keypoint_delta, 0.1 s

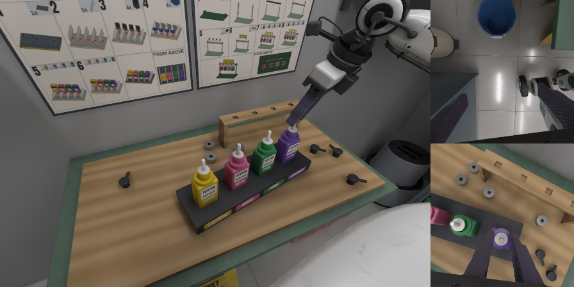R 216 302 441, -21 95 23, 75 0 67, 30. L -400 408 -122, 0 100 0, 85 0 53, 128. Base. Head -32 42. Camera 507, 0 67 75, 100 0 0

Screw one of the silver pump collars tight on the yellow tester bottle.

R500483502481500471516500518 L500500500 B500500500
